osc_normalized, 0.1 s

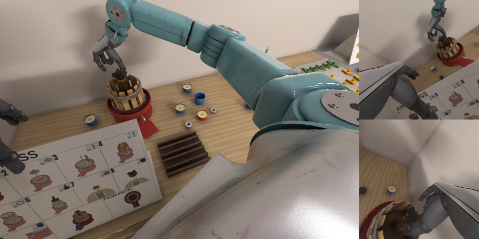R 635 -198 1093, 0 0 -100, 87 50 0, 48, tips 15 1 124, 15 86 122, 6 43 74. L 400 70 1184, 0 1 -100, -99 16 0, 96, tips 15 12 123, 21 -106 124, 4 -106 125. Base. Head -43 52. Camera 107 -52 1406, 45 -42 -78, -68 -73 0

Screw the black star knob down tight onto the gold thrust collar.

[-0.007, -0.014, -0.002, 0.000, 0.000, 0.000, 0.12, 0.000, 0.000, 0.000, 0.003, -0.006, 0.009, 0.000, 0.000, 0.000, 0.000, 0.000, 0.000, 0.000, 0.000, 0.000, -1.00, 0.000, 0.000, 0.000, 0.000, 0.000, 0.000, 0.000, 0.000, 0.000, 0.000, 0.000, 0.000, 0.000, 0.000]
